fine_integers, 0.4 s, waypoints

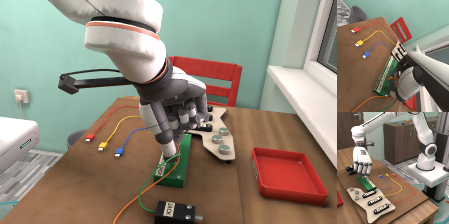R 637 -47 816, 32 0 -95, 3 100 1, 0, tips 25 51 155, 26 79 157, 9 62 91, -14 58 81, -31 58 73. Base. Camera 673 -515 1106, -12 91 -40, 99 15 6
63663,-4729,81580,496,28132,44,0,2453,5086,15514,2591,7896,15676,926,6195,9100,-1404,5840,8139,-3064,5848,7347,0,0,0

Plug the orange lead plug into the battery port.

63673,-4814,80916,474,28149,43,0,2819,7828,13944,3160,5352,13998,925,6421,8864,-1443,5971,8024,-3077,5970,7202,1,-3,-1
